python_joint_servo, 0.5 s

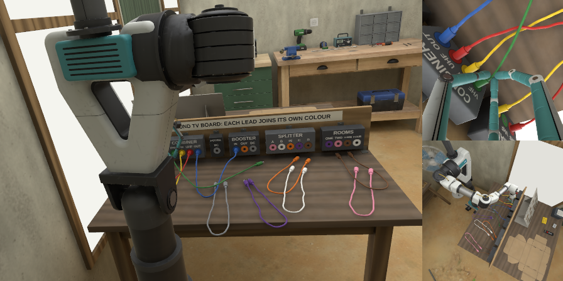R joints 80 -5 -111 78 76 -68 -38, 555 194 64, 13 2 -99, -60 80 -7, 6, tips 0 -11 199, 8 7 198, -3 6 198. Torso joints 482. Base. Camera -497 -338 616, 87 29 -40, 27 -96 -11
arm.servo_j([1.399, -0.090, -1.931, 1.362, 1.318, -1.180, -0.665])
arm.gripper.move(0.006)
arm.move_thumb(0.000, -0.011, 0.199)
arm.move_index(0.008, 0.007, 0.198)
arm.move_middle(-0.003, 0.006, 0.198)
torso.move(0.482)
base.move(0.000, 0.000, 0.000)

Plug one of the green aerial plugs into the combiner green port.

arm.servo_j([1.424, -0.053, -1.922, 1.447, 1.304, -1.194, -0.605])
arm.gripper.move(0.025)
arm.move_thumb(0.000, -0.018, 0.200)
arm.move_index(0.016, 0.009, 0.199)
arm.move_middle(-0.015, 0.009, 0.200)
